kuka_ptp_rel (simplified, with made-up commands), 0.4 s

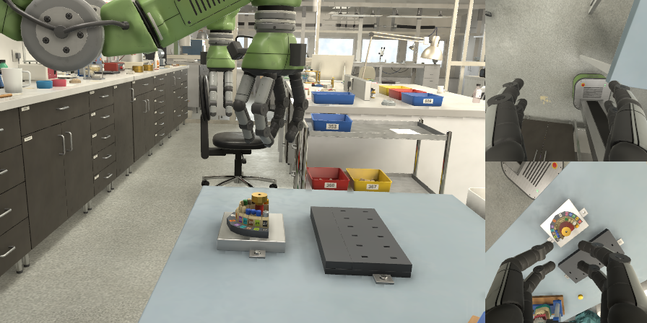R joints -9 2 45 71 105 165 70, 514 -129 174, -1 0 -100, 72 69 0, 37, tips 18 -27 146, 18 27 146, -18 26 146, -18 -26 146. L joints 20 -23 79 52 52 -138 122, 453 332 157, 0 0 -100, 0 -100 0, 126, tips 18 74 147, 18 -74 147, -18 -74 147, -18 74 147. Torso joints 834. Base. Camera 413 -821 298, 8 97 -24, 100 -8 2

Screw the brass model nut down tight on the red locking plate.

END
